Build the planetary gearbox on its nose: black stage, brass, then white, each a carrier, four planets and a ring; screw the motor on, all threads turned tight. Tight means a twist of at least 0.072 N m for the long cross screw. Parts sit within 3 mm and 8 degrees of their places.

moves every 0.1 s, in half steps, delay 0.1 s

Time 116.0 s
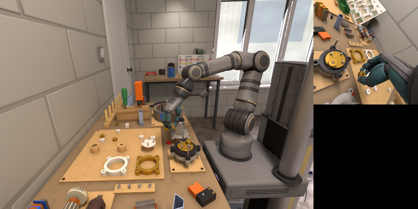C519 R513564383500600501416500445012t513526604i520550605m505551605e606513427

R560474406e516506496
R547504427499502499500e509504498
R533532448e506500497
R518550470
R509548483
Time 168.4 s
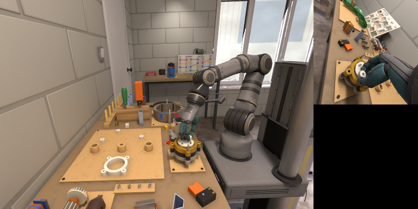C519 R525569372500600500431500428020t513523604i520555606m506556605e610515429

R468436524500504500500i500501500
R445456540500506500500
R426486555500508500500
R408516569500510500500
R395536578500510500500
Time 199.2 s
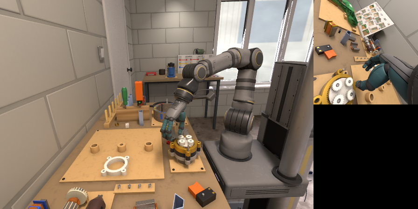C519 R510562363500600500422500437039t512514604i520565605m506565605e596509423

R367528489500548500500
R360532490500550500500
R357532490499550501500
R359532492499550501500
R362530492500550503500
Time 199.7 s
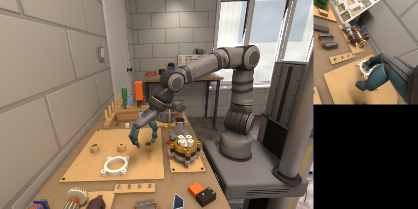C519 R485568360501600500407501464039t512514604i520565605m506565605e580506405

R373528492500546503500
R389528491500540503500
R412536494500534503500e433540434
R435546497500526503500
R460550498500518503500
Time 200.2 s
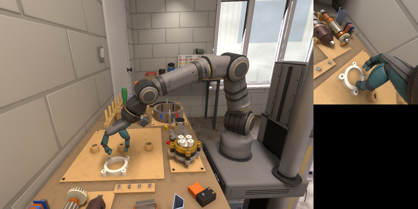C519 R463574359501600500400501491039t512514604i520565605m506565605e563512389

R479546501
R490530501500504500500
hold
R499506501
hold
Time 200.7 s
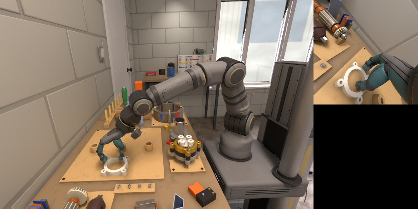C519 R459581358500600500400500497039t512514604i520565605m506565605e558516384

hold
R501502501t501497500i500503500m500503500
R503506503t501491500i500509500m500508500
R504508504t500486500i500514500m500514500
R505508506t500483500i500517500m500517500
R505508506t500483499i500515499m500517500
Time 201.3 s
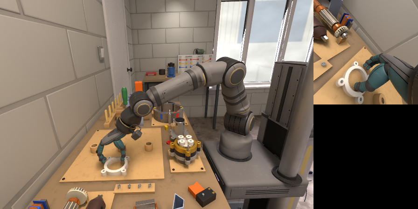C519 R459582359500600500400500497055t513506604i520574605m506573605e558516384

R507510505
R506510503i500504499
R504510504
R503510503
R501510504
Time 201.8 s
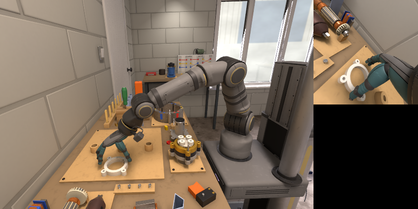C519 R460584359500600500400500497081t513489603i520589604m506590605e559515384

R501512501
R500516503
R501518501
R499518501
hold
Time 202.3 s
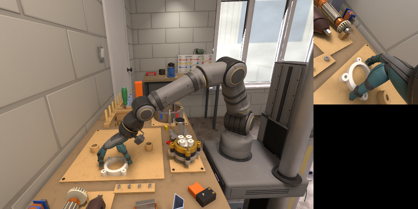C519 R461586359500600500400500497081t513489603i520589604m506590605e559515383

hold
hold
hold
R501500501t500503501i500494501m500497500
R501502501t500505501i500491501m500495500
Ri500492501
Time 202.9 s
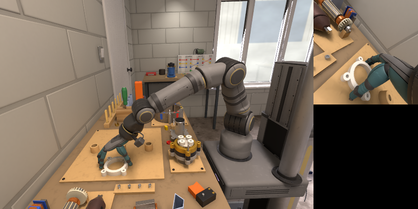C519 R461588359500600500400500497081t513490603i520587604m506589605e558516383

Rt500505500m500495500
Rt500502500i500500501m500495500
Rt500501501m500495500
Rt500502501i500499500m499500500
R499496501t500515502i500494500m500496500
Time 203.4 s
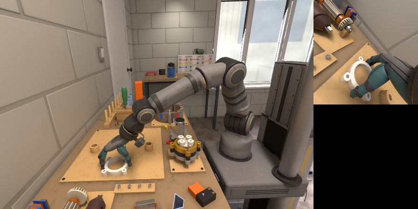C519 R461588359500600500400500497078t513492604i520583606m506582605e558516383

R501480501t501525502i500490501m500492500
R506460503500498500500t501531500i499486501m500487500
R524444505500488500500t501528500i499485502m500486500
R546436509500478500500t501526500m500485500
R576436511500468500500i499484502
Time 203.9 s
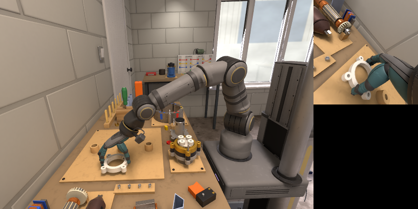C519 R462584359500600500400500496073t513498605i520583605m505583605e560514385

R600436517500462500500
R618438519500456500500
R629440519499452499500
R635440519499450499500
R636438521499450499500
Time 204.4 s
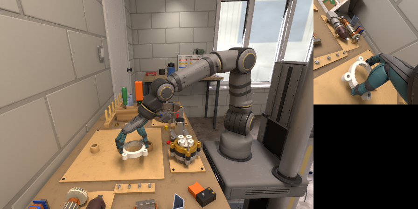C519 R480572362500600500404500472073t513497605i521582606m505582605e575507400

R636438521500450497500
R634440521501452499500e591520607
R622446518501456499500
R610452516501460499500
R591460513500466497500
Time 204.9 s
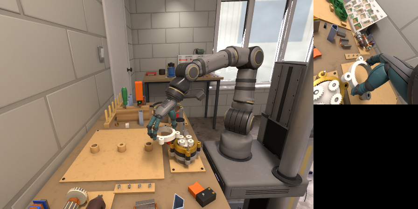C519 R505560366499600500418499443073t513497605i521582606m505582605e594508420

R576472511500472497500
R558492509500478497500
R545514507499484499500
R527530505
R514536503
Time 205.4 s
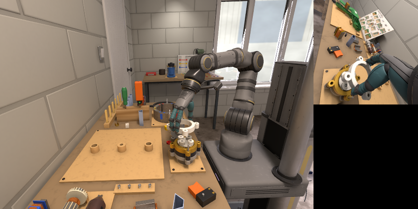C519 R520556368500600500430500429073t513497605i521582606m505582605e602513431

R504528502
hold
hold
hold
hold
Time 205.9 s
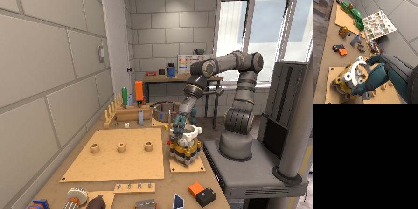C519 R522561368500600500431500427073t513497605i521582606m505582605e603514432

R499506499503502500500i498484501
R499512499503504503500
R499518499504504504500
R500522500
R500526500
R500528500
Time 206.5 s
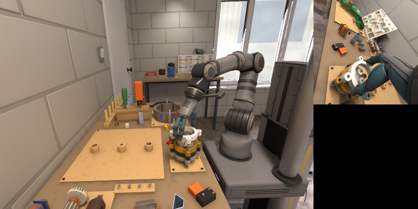C519 R522563368498600502430500429073t513496604i520581606m505582605e604514432

R499532501
R499534501
R499526501
hold
hold
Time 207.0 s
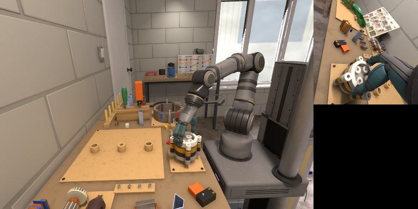C519 R522569368498600502430500429073t513496604i520581606m505582605e604514431

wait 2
R499500501t500520501i498489501m501490500
Rt500507501i499496501m500497500
Rt500499500i500501500m500501500
Rt500499500i500501500m500501500
Rt500499500i500501500m500502500
Rt500499500i500502500m500502500
Rt500495499i500505499m500505500
hold
Rt500497499
hold
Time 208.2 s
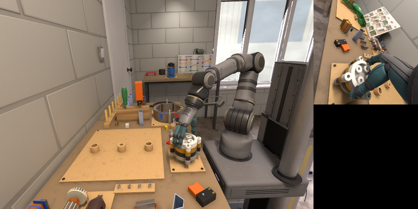C519 R522570368498600502430500429081t513489603i520589604m505589605e604514431

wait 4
R499498501
R497486500
R499470501
R498452510
R498442524
R498448545499500499500
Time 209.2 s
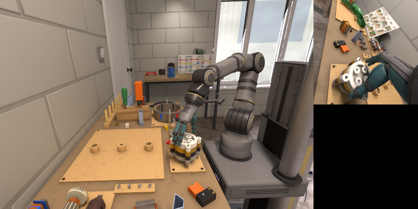C519 R522567368498600502430500429081t513489603i520589604m505589605e604514431

R496458566
R497468588499498499500e520528533
R496472605500498497500e523530536
R496476610500498497500
R494476606
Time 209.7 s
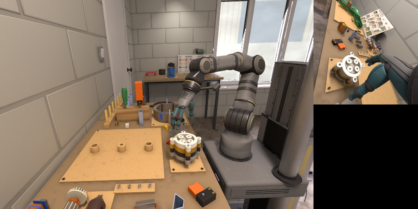C519 R522558381498600501430500428081t513489603i520589604m505589605e608518436

R496482593500500497500
R497488579499500499500
R498506562
R498522548
R497534530
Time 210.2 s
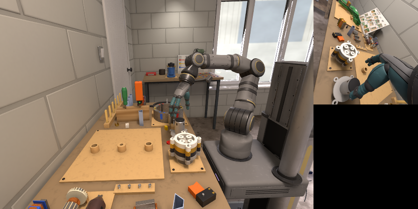C519 R521555398500600500431500428081t513489603i520589604m505589605e611522440

R498536515
R498528507
hold
hold
hold
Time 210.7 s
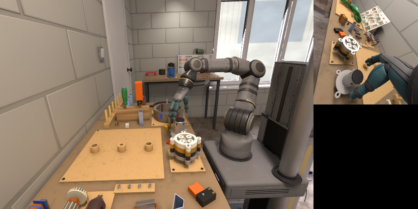C519 R521561402500600500431500428081t513489603i520589604m505589605e613524441

hold
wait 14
R497506500t500509502i500493501m500497500
R499510499t500515502i500487501m500491500
R499516499t500516501i500486501m500488500
R500518500t500507500i500495500m500489500
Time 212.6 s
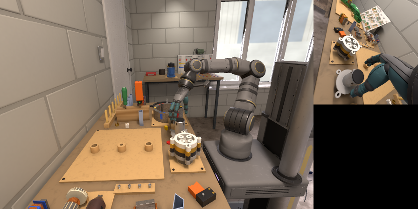C519 R521562402500600500431500428080t513493604i520584605m505587605e613524441

R499522501t500503500i500496500m500495500
R499526501t500502500m500495500
R497530500t500506500i500499500m500499500
R499532501t500513499i500497500m500496499
R499532501t500501500i500499500m500498500
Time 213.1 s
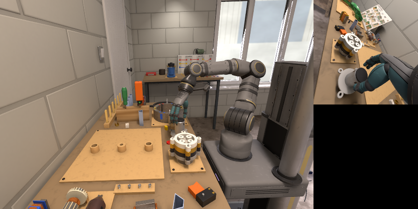C519 R521566402500600500431500428055t513506605i520573605m505574605e613524441

R500530500t500496500
R499522499
hold
hold
hold
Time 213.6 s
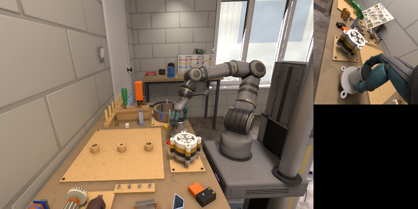C519 R521571402500600500431500428053t513507605i520572606m505572605e613524442

R499500501
hold
Rt500503500i500498500m500497500
Rt500505500i500496500m500495500
R497502500i500496500m500495500
Rt500504500i500495500m500495500
Rt500504500i500495500m500495500
